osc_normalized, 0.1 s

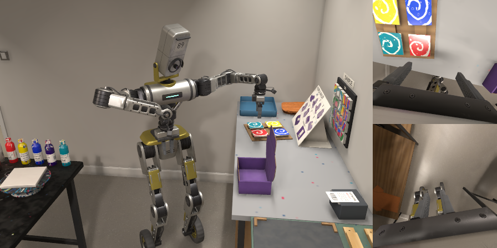R 349 -133 177, 0 0 -100, 0 -100 0, 26. L 182 531 194, 0 -1 -100, 85 -53 1, 110. Base. Camera 1727 -653 961, -84 38 -40, 42 91 -3

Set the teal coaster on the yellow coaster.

[0.000, 0.000, 0.000, 0.000, 0.000, 0.000, 0.53, -0.163, 0.105, 0.011, 0.003, -0.001, 0.074, -1.00, 0.000, 0.000, 0.000]
